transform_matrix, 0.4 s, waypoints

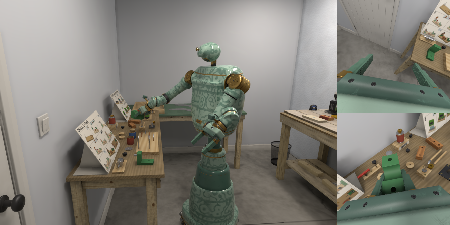R 454 -392 181, 43 -69 -58, -85 -53 0, 40. L 443 397 204, 75 -16 -64, -20 -98 0, 110. Base. Camera 1043 1186 619, -47 -85 -24, -87 48 -1
right matrix: 0.309 -0.846 0.434 0.454 -0.488 -0.532 -0.692 -0.392 0.817 0.002 -0.577 0.181; gripper: 0.040
left matrix: 0.626 -0.201 0.754 0.443 -0.126 -0.979 -0.157 0.397 0.770 0.003 -0.638 0.204; gripper: 0.110
base: 0.000 0.000 0.000

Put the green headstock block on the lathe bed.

right matrix: 0.441 -0.654 0.615 0.493 -0.370 -0.756 -0.540 -0.239 0.818 0.011 -0.575 0.179; gripper: 0.030
left matrix: 0.625 -0.202 0.754 0.443 -0.126 -0.979 -0.158 0.398 0.770 0.004 -0.637 0.204
